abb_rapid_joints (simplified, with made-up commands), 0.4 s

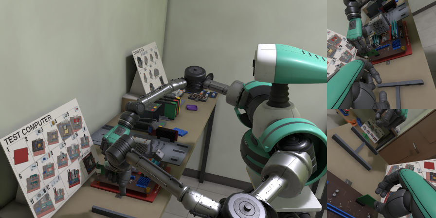R joints 107 36 -110 87 115 -31 -39, 594 -34 926, 23 7 -97, 29 95 14, 14, tips 15 32 125, 24 61 125, 7 61 126, -10 40 66, -22 39 59. L joints 75 53 -57 90 104 -79 -48, 526 195 966, 0 0 -100, -18 98 0, 8, tips 17 -31 106, 18 -64 108, 6 -44 74, -10 -40 66, -22 -39 60. Torso joints 233. Base. Camera 434 1057 1565, -1 -94 -35, -99 -3 10
T_ROB_R: MoveAbsJ [107.1,36.3,-110.4,87.2,115.1,-30.9,-38.6], v10, fine, tool0;
T_ROB_R: g_MoveTo 13.8;
T_ROB_R: Set_thumb [15.1,32.4,124.5];
T_ROB_R: Set_index [23.5,61.0,125.1];
T_ROB_R: Set_middle [6.9,61.4,125.6];
T_ROB_R: Set_ring [-9.8,40.1,65.7];
T_ROB_R: Set_little [-21.7,39.3,59.3];
T_ROB_L: MoveAbsJ [74.8,53.5,-56.9,90.1,103.8,-78.9,-48.0], v10, fine, tool0;
T_ROB_L: g_MoveTo 8.3;
T_ROB_L: Set_thumb [17.4,-30.5,106.5];
T_ROB_L: Set_index [17.8,-64.0,107.7];
T_ROB_L: Set_middle [6.3,-43.6,74.1];
T_ROB_L: Set_ring [-9.8,-40.3,66.0];
T_ROB_L: Set_little [-21.7,-38.9,59.9];
Set_torso [233.3];
Set_base [0.0,0.0,0.0];

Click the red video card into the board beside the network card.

T_ROB_R: MoveAbsJ [107.8,37.3,-109.6,87.5,115.5,-32.4,-38.9], v20, fine, tool0;
T_ROB_R: g_MoveTo 23.8;
T_ROB_R: Set_thumb [15.1,26.4,124.5];
T_ROB_R: Set_index [23.5,67.0,125.1];
T_ROB_R: Set_middle [5.9,67.4,125.6];
T_ROB_R: Set_ring [-9.8,40.2,65.8];
T_ROB_R: Set_little [-21.5,39.5,59.4];
T_ROB_L: MoveAbsJ [74.7,53.5,-56.9,90.2,103.8,-78.9,-48.0], v10, fine, tool0;
T_ROB_L: Set_thumb [16.9,-30.1,106.5];
T_ROB_L: Set_index [17.8,-64.1,108.0];
T_ROB_L: Set_middle [6.3,-43.9,73.7];
T_ROB_L: Set_ring [-9.8,-40.5,65.6];
T_ROB_L: Set_little [-21.4,-39.4,59.5];
Set_base [0.1,0.1,0.0];
